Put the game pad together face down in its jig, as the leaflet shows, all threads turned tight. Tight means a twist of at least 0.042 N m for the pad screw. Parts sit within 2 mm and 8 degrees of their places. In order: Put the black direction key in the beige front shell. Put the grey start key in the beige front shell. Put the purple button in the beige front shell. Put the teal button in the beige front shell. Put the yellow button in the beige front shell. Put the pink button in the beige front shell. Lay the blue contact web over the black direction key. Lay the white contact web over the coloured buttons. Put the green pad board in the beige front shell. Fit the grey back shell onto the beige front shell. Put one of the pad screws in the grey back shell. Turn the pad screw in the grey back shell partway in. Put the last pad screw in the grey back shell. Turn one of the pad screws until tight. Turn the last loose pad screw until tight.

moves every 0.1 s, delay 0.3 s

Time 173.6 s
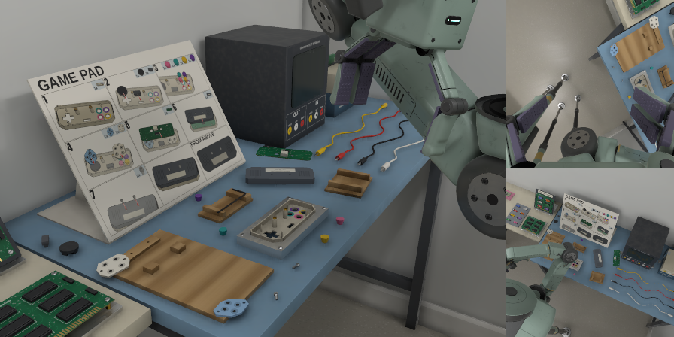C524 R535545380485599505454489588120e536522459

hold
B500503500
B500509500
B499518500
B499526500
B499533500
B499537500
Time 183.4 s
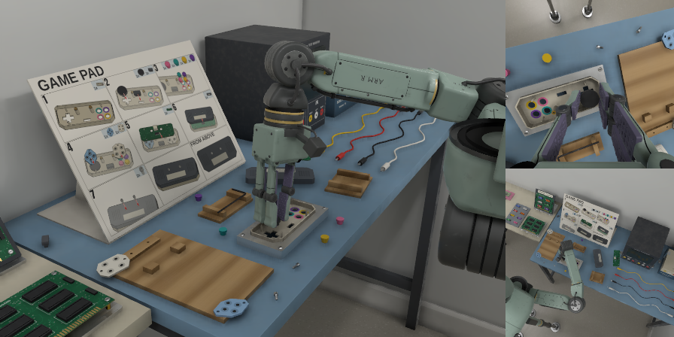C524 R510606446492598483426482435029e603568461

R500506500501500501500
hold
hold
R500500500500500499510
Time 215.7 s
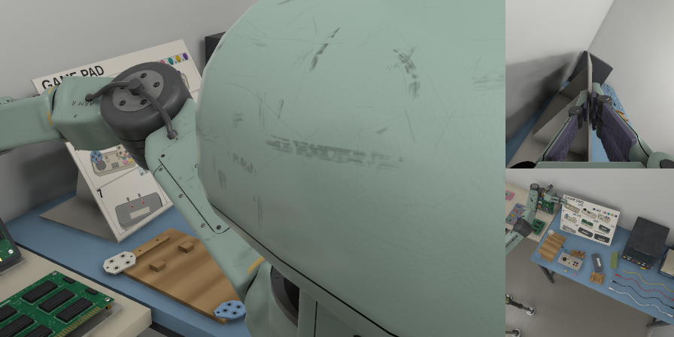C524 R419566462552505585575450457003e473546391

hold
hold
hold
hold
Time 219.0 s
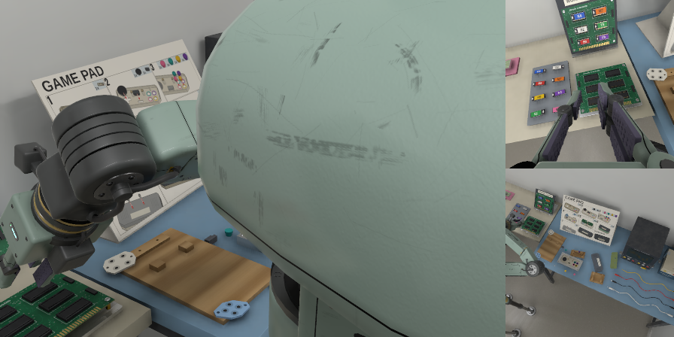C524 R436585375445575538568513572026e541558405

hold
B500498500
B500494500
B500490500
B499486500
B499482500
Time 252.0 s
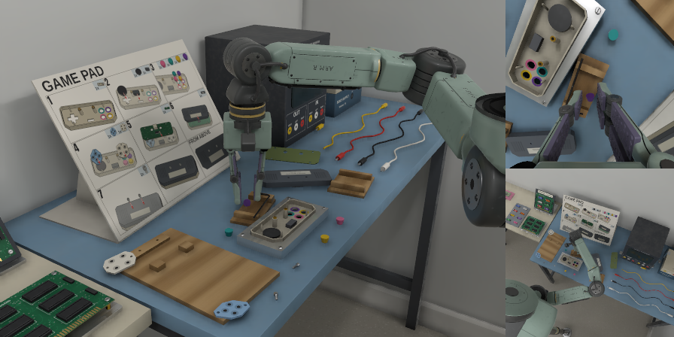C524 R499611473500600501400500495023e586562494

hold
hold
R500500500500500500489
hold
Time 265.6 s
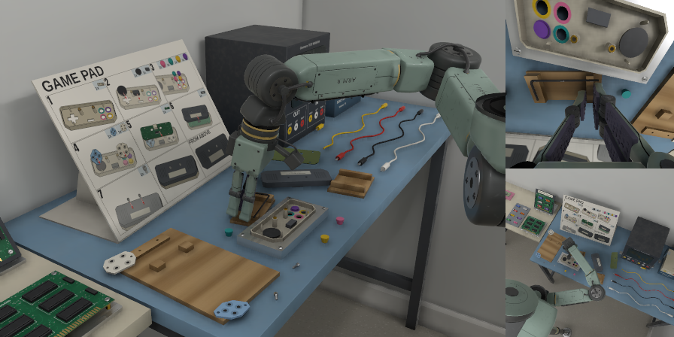C524 R496613465480598507465500406009e592558493

R486499505500505500497
R483500506500508500500
R482500506500509500500
R482500506501509500500
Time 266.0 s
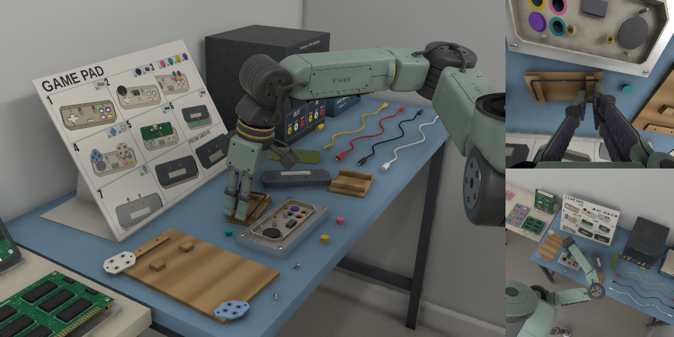C524 R493613466481598508461500408009e589558494

R482500506501509500500
R483500506500509500500
R486500504
R491500503500502500500
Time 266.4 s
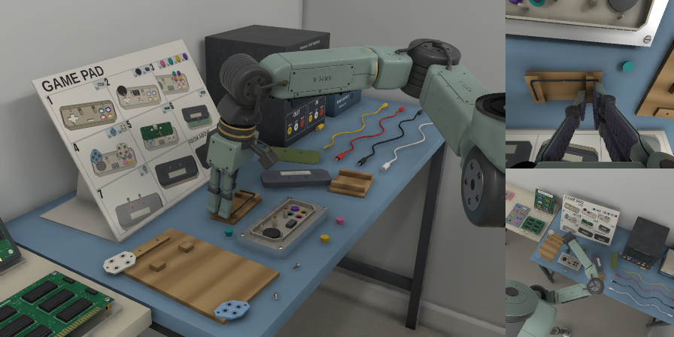C524 R485613468482598511449500414009e581556493

hold
hold
hold
R500500500500500501509
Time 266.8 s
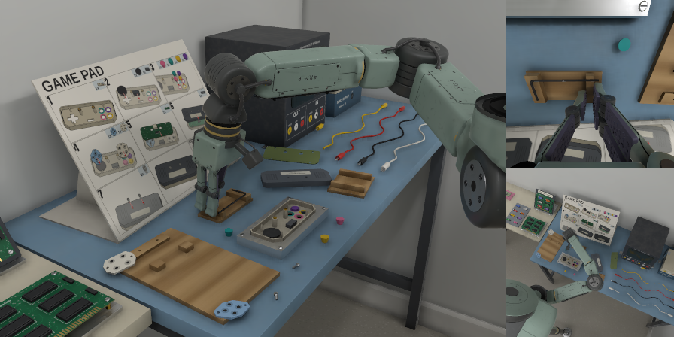C524 R481613469483598511445500417009e577556493

hold
hold
hold
hold
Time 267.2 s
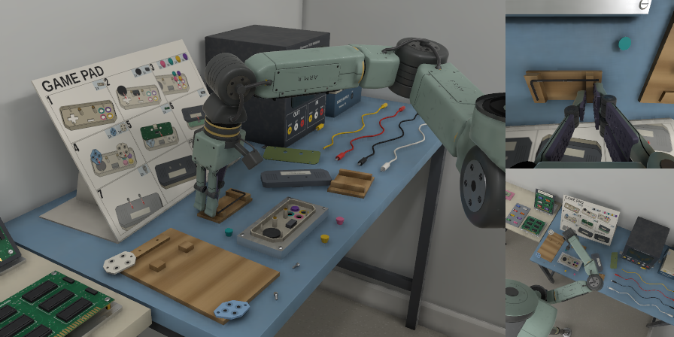C524 R481613470482598511445500416017e577556493

hold
R501489499
R502478498500501500504
R503472498498506500500
R505475497495512501500
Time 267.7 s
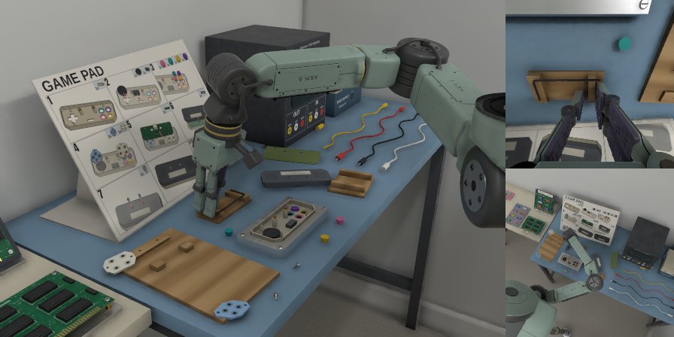C524 R481612469482598511445500416018e577555493

R505485497491520502500
R506493497488526503500
R506498497487530503500
R508499497486531503500
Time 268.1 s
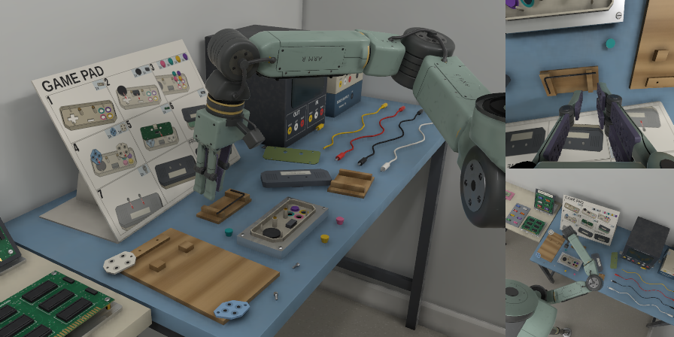C524 R483602468482598507432493427022e579551492

R508499496486532504500
R509500495486531504500
R509500495486530503500
R509500495486531503500
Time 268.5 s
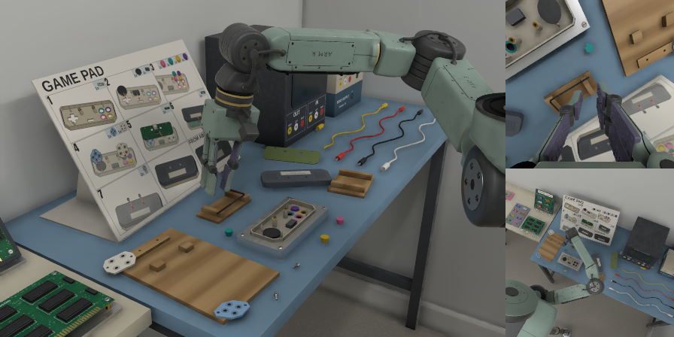C524 R486601466477597496407477472022e586554493

R509499495486531504500
R510499494486531504500
R511499494486531503500
R511500493485530502500
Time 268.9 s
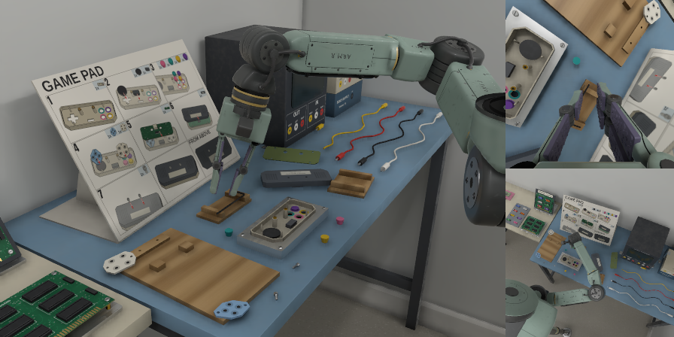C524 R490601464470595489405471514022e595556493

R509500495483529499500
R507500496481528497500
R506500497480527495500
R507500497480527495500
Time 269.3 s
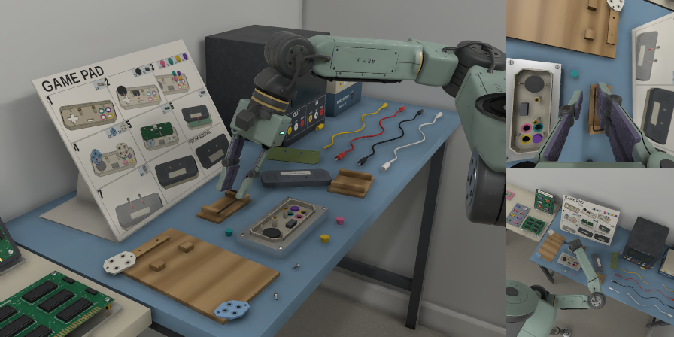C524 R494601462462591484422477558022e605558491

R507499497480527495500
R507500496479527495500
R507500496479527495500
R508500496480527495500
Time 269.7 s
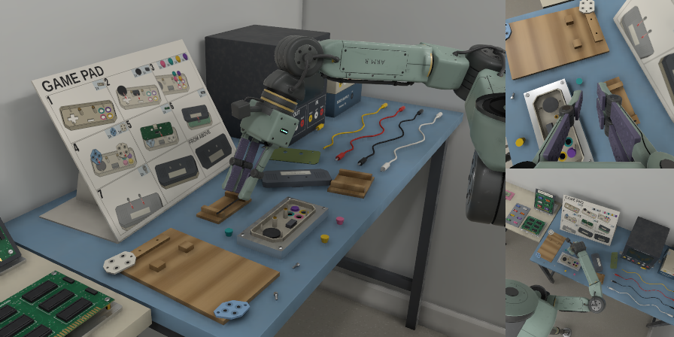C524 R497601461459588474450503587022e610559490

R508500495480527495500
R508500495480526496500
R508500495480526496500
R508500496481525496500
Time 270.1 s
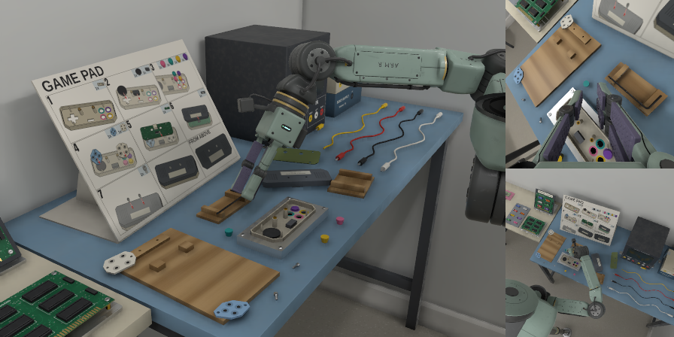C524 R500601459452581465493536593022e618560488

R506500496485519496500
R504500498491511498500
R502500499496505499500
hold
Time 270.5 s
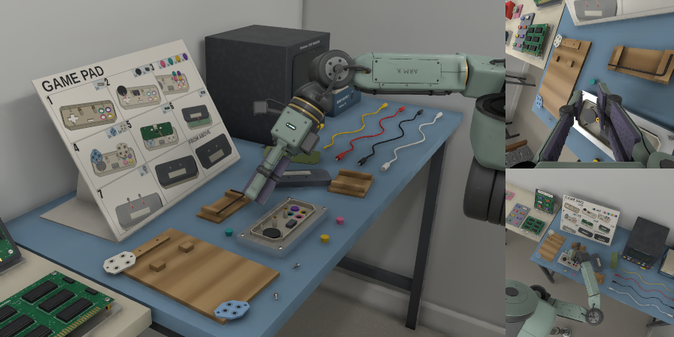C524 R503601457445575463521555581022e627561484

hold
R494503497508501496500
R489507494516503492500
R484511490522504488500e457438501
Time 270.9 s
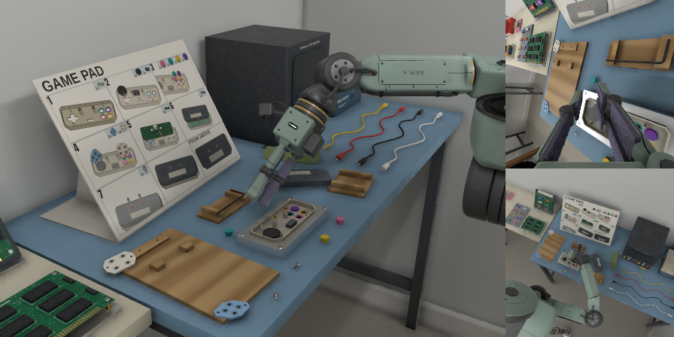C524 R504601457444574463525558578022e628561484

R483513489524505486500e444451504
R482514488525505486500e432468507
R482514490525505487500e427483508
R485514494518504491500e441499508
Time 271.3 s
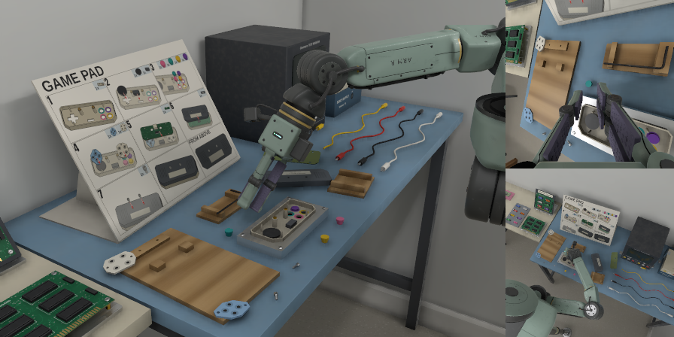C524 R498605453456589487536531588022e612540485

R489515498511502495500e460511508
R493514500e479517508
R496510501e490516506
R499506501e498511504
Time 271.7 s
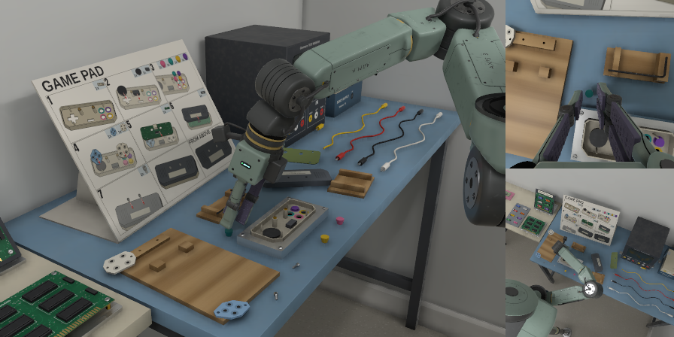C524 R492611451468594514543501590022e588538488

R500502500e499504501
Re499501500
hold
R500500500500500500488
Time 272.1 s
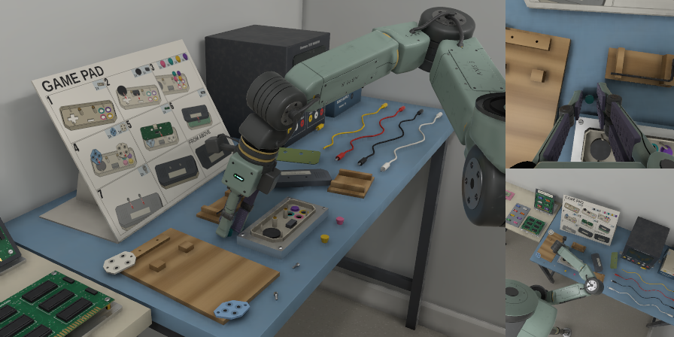C524 R491614451469594515543500590022e585543490

hold
hold
hold
R500500500500500500495
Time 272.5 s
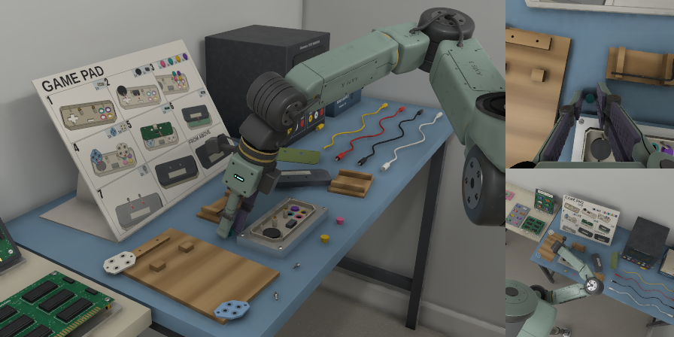C524 R491614451469594515543500590016e585543490

hold
R500498500
R500487500e501510503
R502476501500502500500e503510503
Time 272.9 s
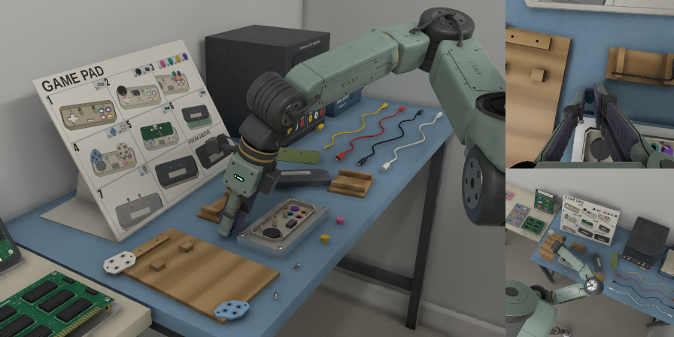C524 R491614451469594515543500590013e585543490

R511475506498509500500
R522480513497518500500
R534489519496526500500
R542496522495532500500
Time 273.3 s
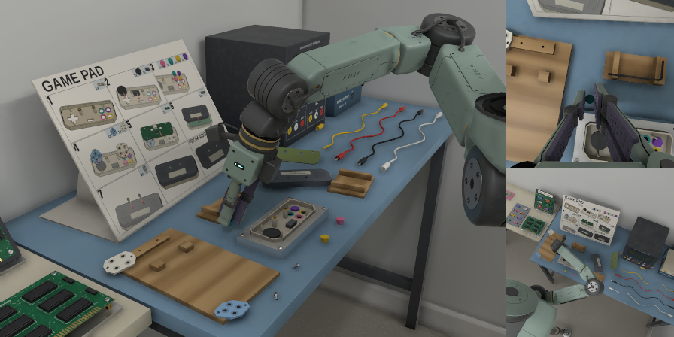C524 R492606452469594516548501588013e588545490

R545500524494535500500
R543501523494534500500
R533504517495526499500
R522507511497517499500
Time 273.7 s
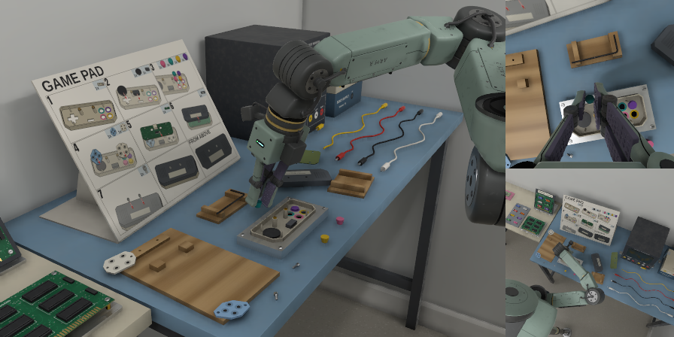C524 R508603460476595520580507560013e604542487

R510506505499508499500
R503503502500503500500
hold
hold
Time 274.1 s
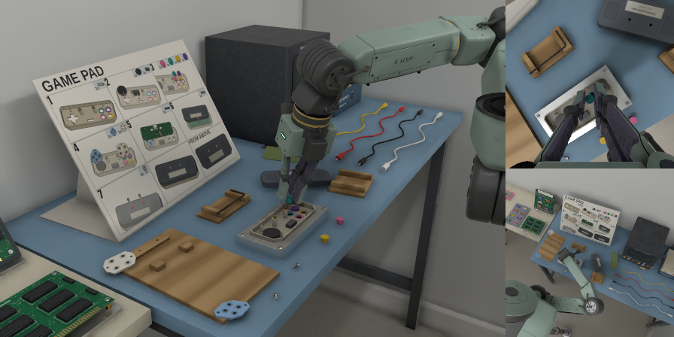C524 R519605465483596521593509536013e614542485

R499506500
R499512500499500499500
R500514500498500499500
R500511500
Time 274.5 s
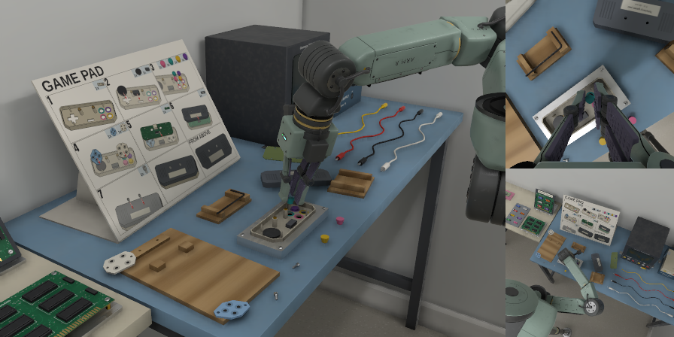C524 R518607466483596521593509535013e613542485

R500507500
R500503500
hold
hold
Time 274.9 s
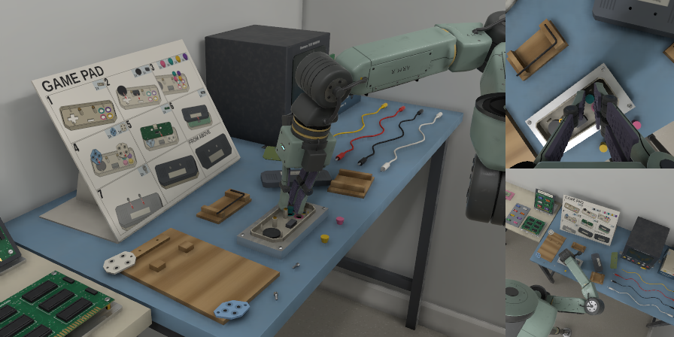C524 R518611466483597520593509535013e613544486

R500500500500500500510
R500500500500500500504
hold
hold
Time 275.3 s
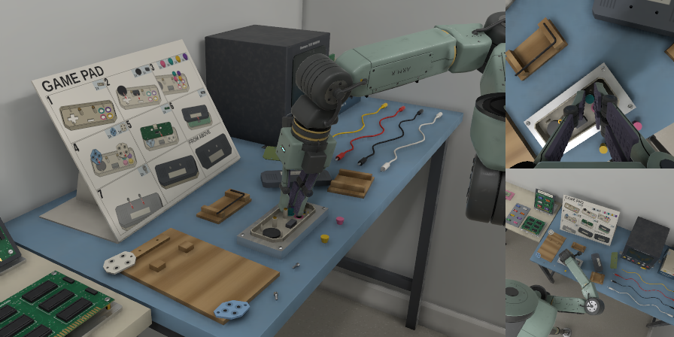C524 R518611466483597520593509535014e613544486

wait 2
R501491499
R502481497500500499506
R508476489497499498500
R514477479495498495500
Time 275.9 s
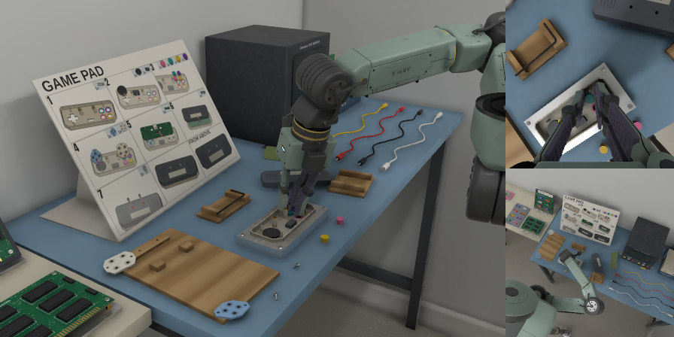C524 R519611466483597520593509535017e613544485

R520484470492497493500
R523490464491496491500e500499500
R523495465490496491500
R521496468491497492500
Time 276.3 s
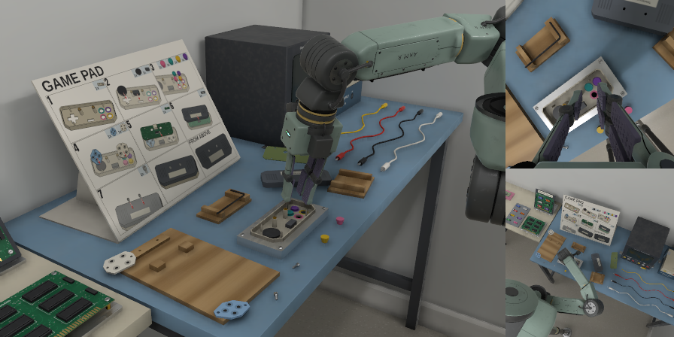C524 R523602460487598515593506536023e615540483

R515497477494498495500
R510499486496499497500
R505500493498499498500
hold
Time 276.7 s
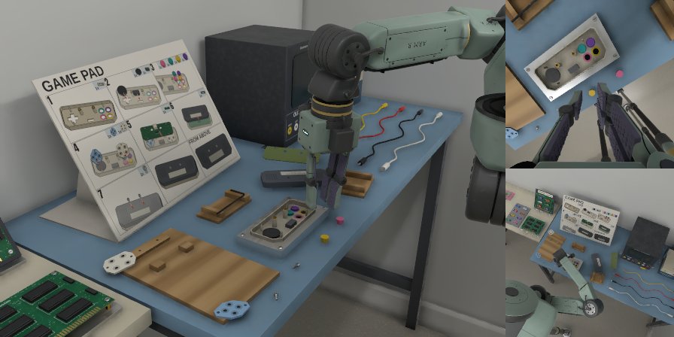C524 R532599445498600502591501541023e615540483

hold
hold
R498508503497500499500
R496516507495500498500
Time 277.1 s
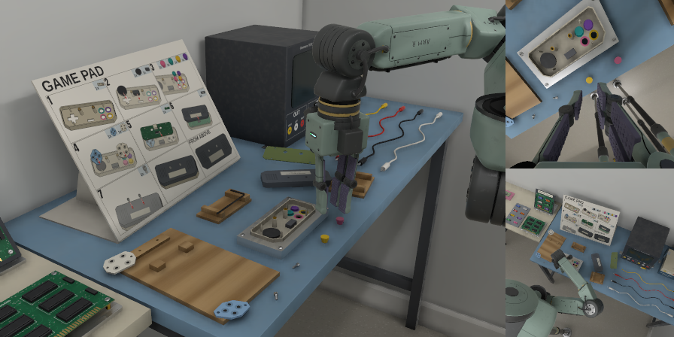C524 R533599444500600501591500541023e614540484

R495523510493500497500
R495525511493500497500
R497524506
R498520502499500499500
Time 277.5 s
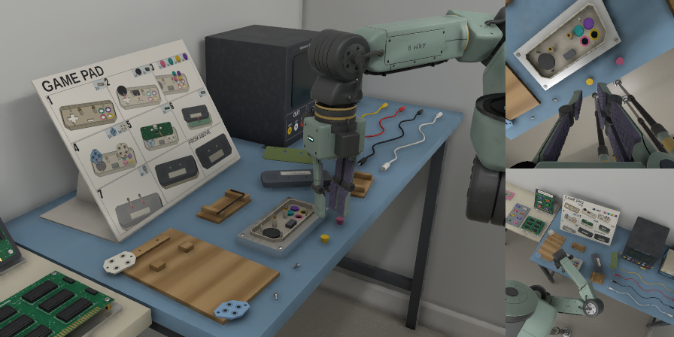C524 R532603445502600496591500541023e614544485

R500514499
R500510500
R500505500
R500502500
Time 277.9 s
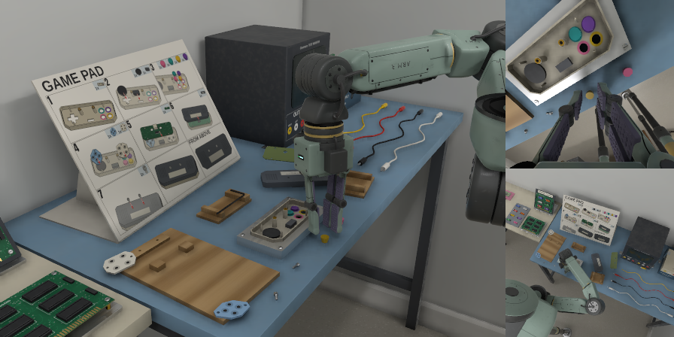C524 R531612447505599490591500541023e612549487

hold
hold
R500500500500500500487
hold
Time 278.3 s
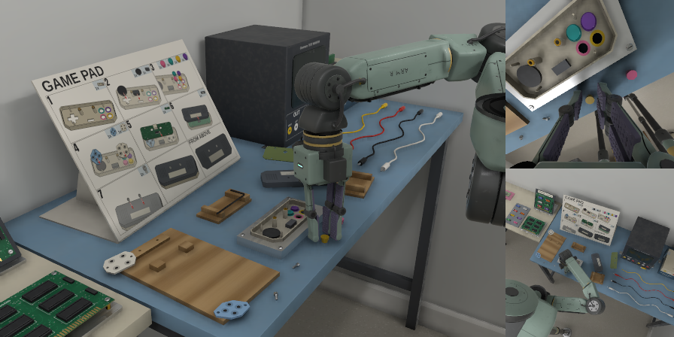C524 R531615447505599491591500541023e612549488

hold
hold
R500500500500500500495
hold
R500498500
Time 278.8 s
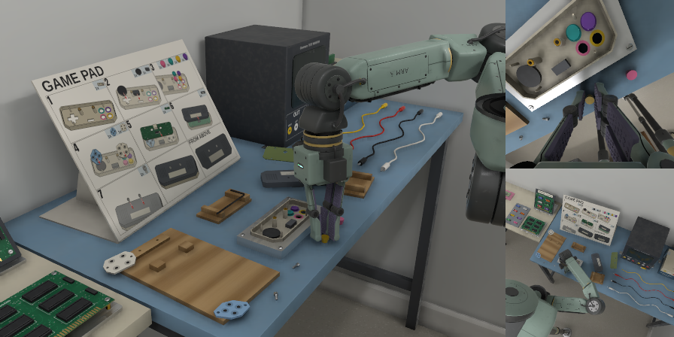C524 R531615447505599491591500541014e612549488

R500488500
R500479501500499500500
R497476505501493499500
R495478511502486498500e489496502
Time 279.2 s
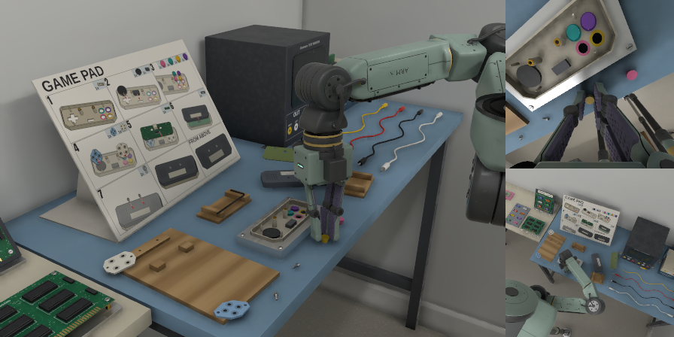C524 R531614447505599491591500541013e612548487

R492487517503477497500
R490496521504471496500
R489500522505468496500
R490501522506468496500
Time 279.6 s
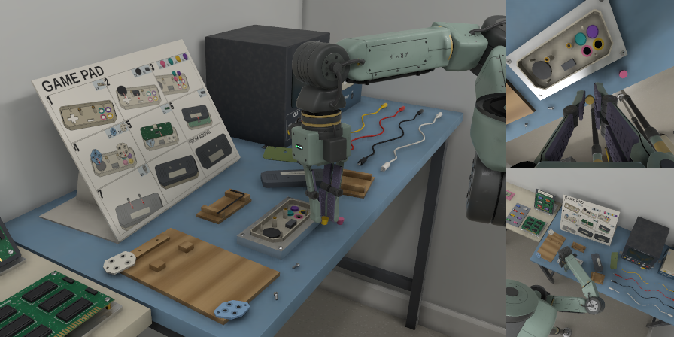C524 R530604450507600493584498554013e609546488

R490501523506468496500
R491501522505469496500
R493504517504475497500e492496500
R496507511503484498500e498488497
